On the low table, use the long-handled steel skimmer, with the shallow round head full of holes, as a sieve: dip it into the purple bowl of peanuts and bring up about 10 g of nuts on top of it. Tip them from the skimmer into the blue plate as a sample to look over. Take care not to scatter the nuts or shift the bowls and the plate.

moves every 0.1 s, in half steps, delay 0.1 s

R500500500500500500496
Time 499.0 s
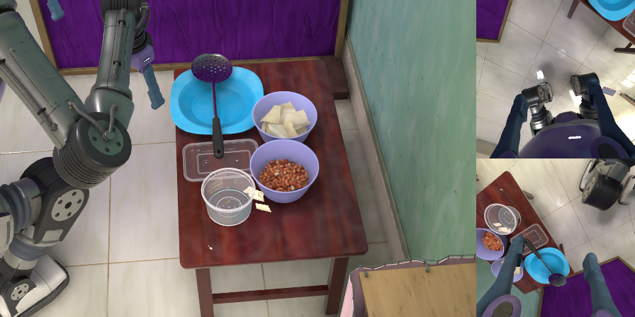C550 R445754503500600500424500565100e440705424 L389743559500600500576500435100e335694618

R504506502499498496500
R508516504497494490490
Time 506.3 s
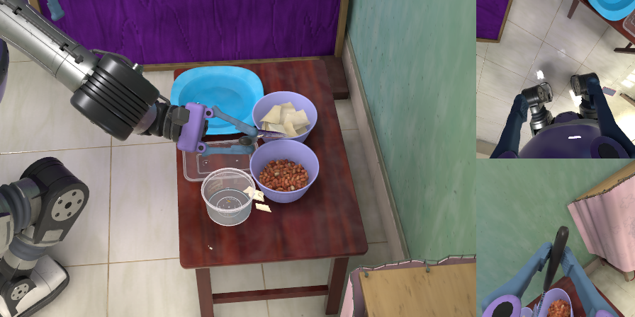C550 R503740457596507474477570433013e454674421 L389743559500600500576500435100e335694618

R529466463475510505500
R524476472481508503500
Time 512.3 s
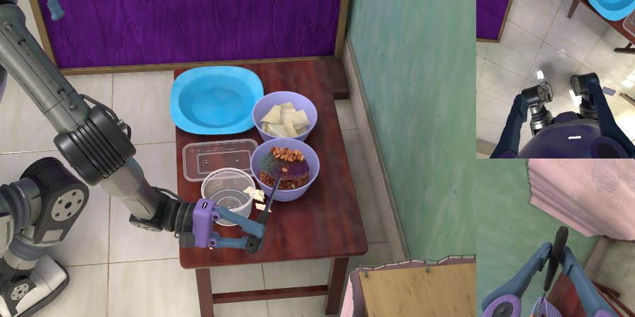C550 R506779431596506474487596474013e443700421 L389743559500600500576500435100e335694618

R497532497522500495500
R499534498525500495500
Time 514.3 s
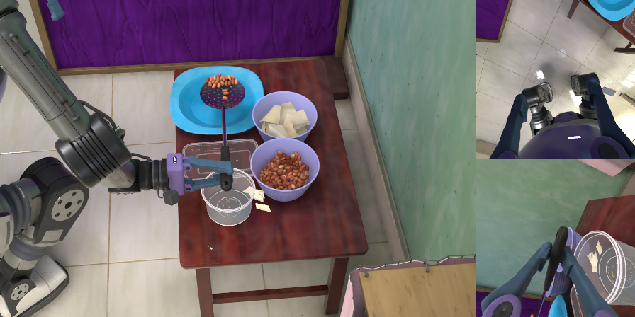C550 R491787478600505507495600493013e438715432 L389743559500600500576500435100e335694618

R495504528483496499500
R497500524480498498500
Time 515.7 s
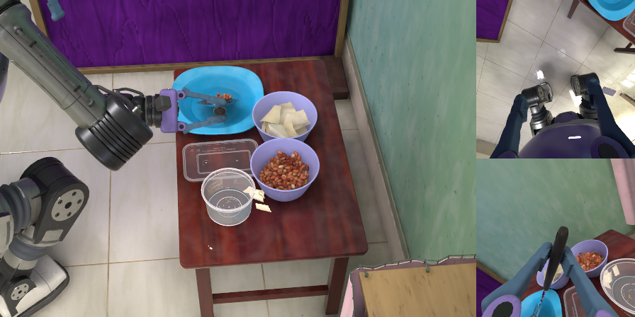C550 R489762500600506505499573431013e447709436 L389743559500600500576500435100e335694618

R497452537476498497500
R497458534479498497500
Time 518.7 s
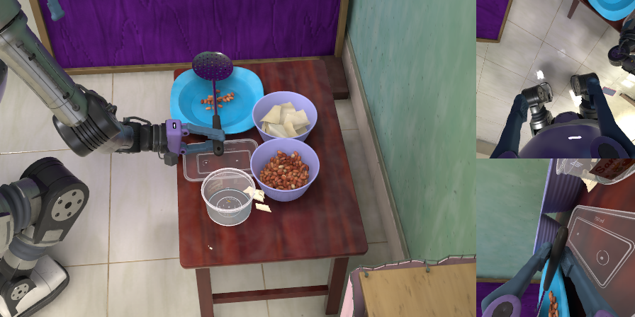C550 R486808517598517510483599498013e428733463 L389743559500600500576500435100e335694618

R500504500
R500500500501500502500
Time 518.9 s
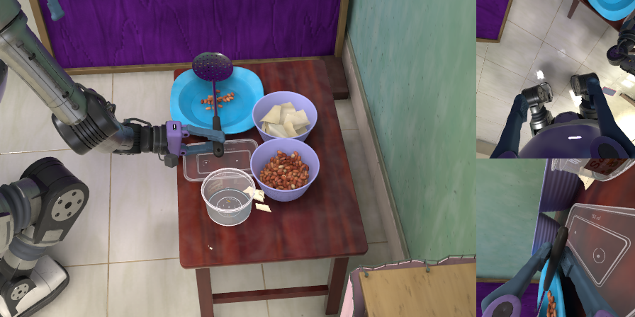C550 R486809517598517510483599499013e427734465 L389743559500600500576500435100e335694618

R500500500
hold
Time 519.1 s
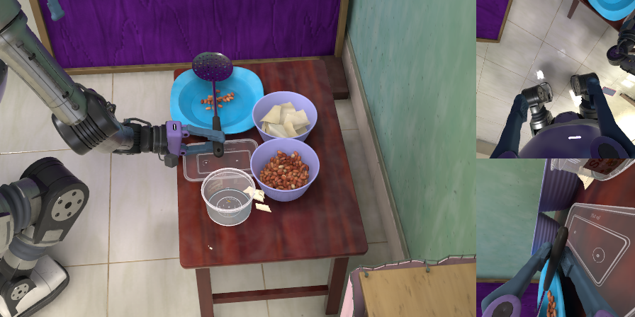C550 R486809517598518510482598499013e427734465 L389743559500600500576500435100e335694618

R499500498500500500512
hold
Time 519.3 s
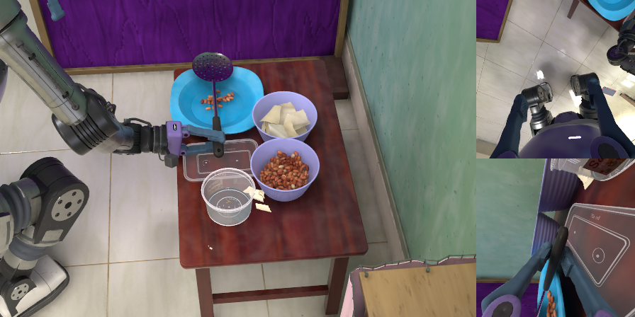C550 R486809517598518510482598499013e427734465 L389743559500600500576500435100e335694618

hold
hold
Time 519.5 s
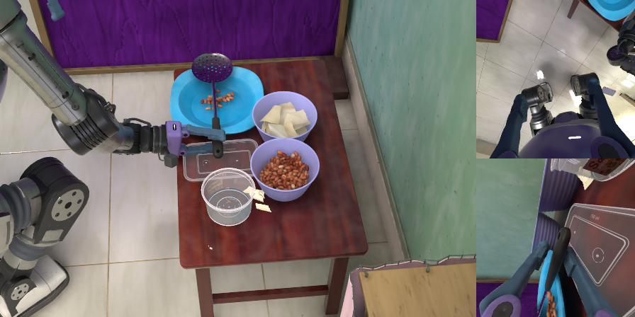C550 R486809517598518510482598499025e427734465 L389743559500600500576500435100e335694618

R497500500
R485500497
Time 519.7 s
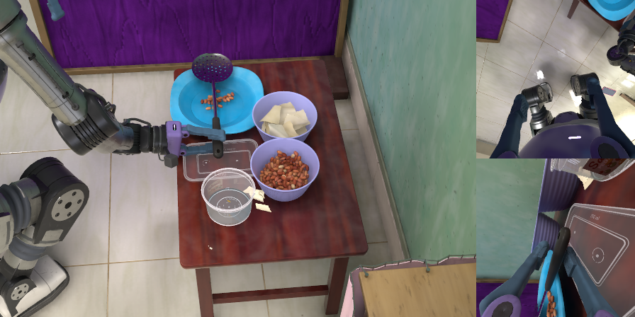C550 R486809517598518510482598499025e427734465 L389743559500600500576500435100e335694618

R469500497
R458498496
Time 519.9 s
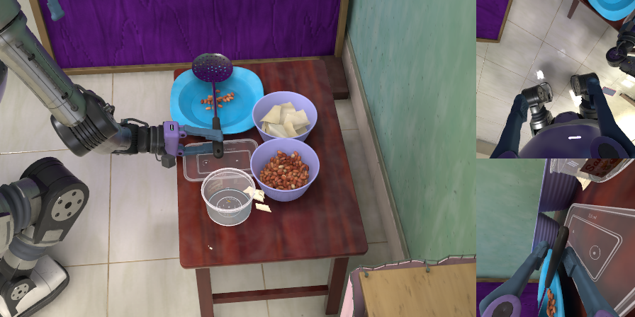C550 R484809516598518510482598499025e427734464 L389743559500600500576500435100e335694618

R452494496502500499505
R452476493
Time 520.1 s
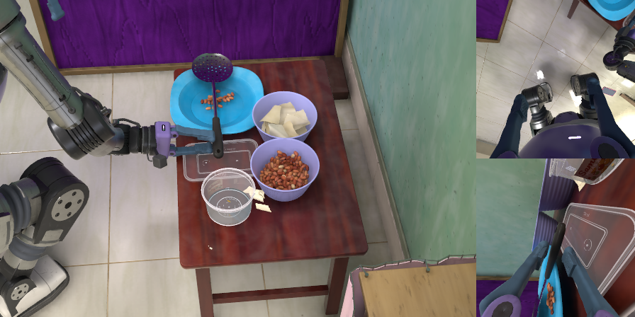C550 R478808516598518510482598499025e425734463 L389743559500600500576500435100e335694618

R454458495500500500529
R459442495
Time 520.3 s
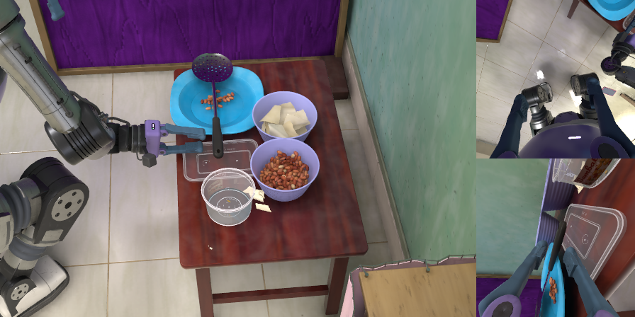C550 R473805515598518510482598500035e424734459 L389743559500600500576500435100e335694618

R465434496499500498525
R473440496
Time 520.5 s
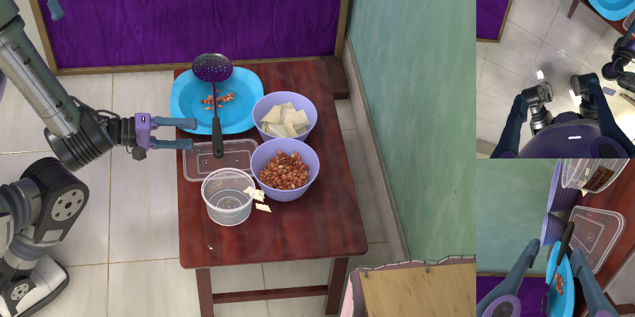C550 R470800515598518510482598500054e426733454 L389743559500600500576500435100e335694618

R480452498
R489474499502500499500
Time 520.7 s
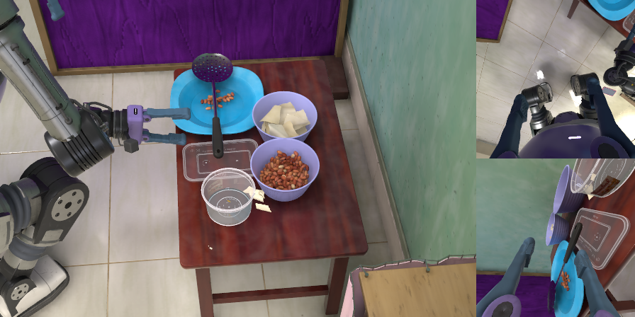C550 R466792515598518510482598499071e427731450 L389743559500600500576500435100e335694618

R497492500
hold
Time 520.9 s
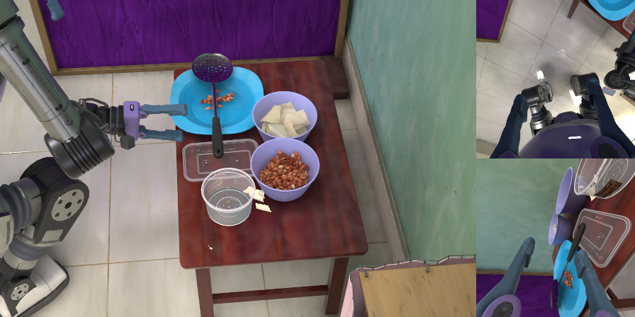C550 R465790514598518510482598499071e427730448 L389743559500600500576500435100e335694618

hold
hold
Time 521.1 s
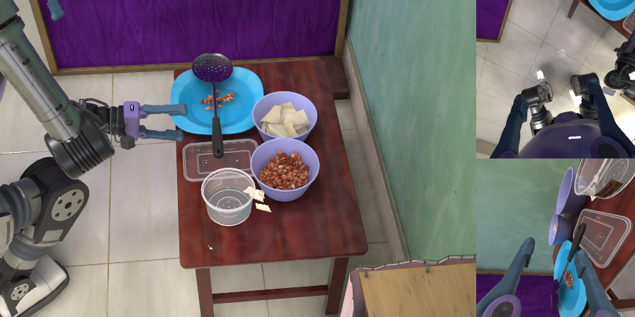C550 R465790514598518510482598500071e427730448 L389743559500600500576500435100e335694618

hold
hold
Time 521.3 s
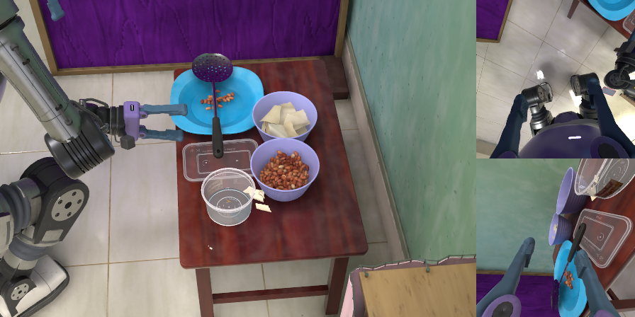C550 R465790514598518510482598500071e427730448 L389743559500600500576500435100e335694618

hold
hold
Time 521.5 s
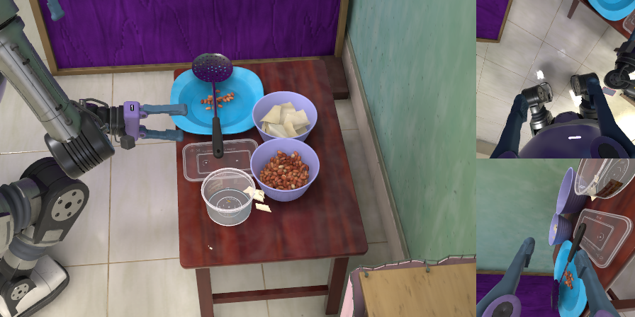C550 R465790514598518510482598500071e427730448 L389743559500600500576500435100e335694618

hold
hold
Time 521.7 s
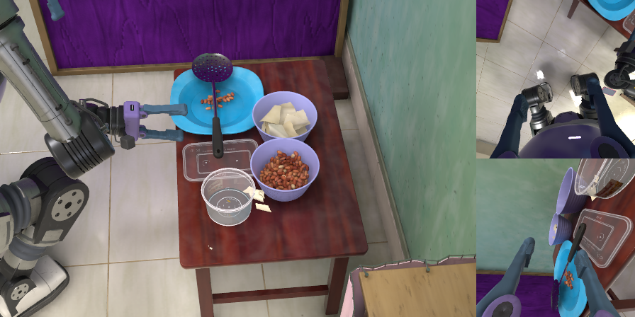C550 R465790514598518510482598500071e427730448 L389743559500600500576500435100e335694618

done
